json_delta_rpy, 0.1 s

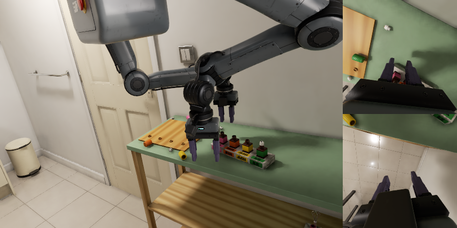R 150 -120 123, 0 0 -100, 71 -71 0, 60. L 428 94 96, 1 1 -100, 55 -84 0, 32. Base. Camera -231 -683 538, 42 83 -36, 86 -50 -14

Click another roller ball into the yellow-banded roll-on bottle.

{"left": {"position": {"x": 1.7, "y": 6.2, "z": -0.1}, "rotation": {"roll": -0.3, "pitch": 0.2, "yaw": 4.3}}}
